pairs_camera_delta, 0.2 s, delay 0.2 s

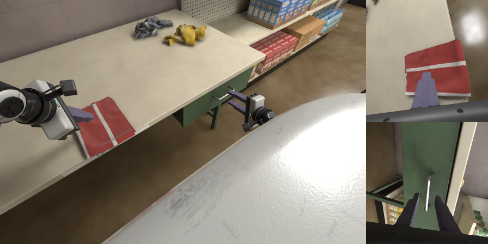R 221 -112 812, -43 -48 77, -14 -80 -58, 40. L -288 -14 536, 3 8 100, 56 82 -9, 0. Base. Head -38 52. Camera 1318, 0 -62 -79

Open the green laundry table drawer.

R: position x=-5 y=-5 z=+8 | L: position x=+0 y=+0 z=+0 grip=+1
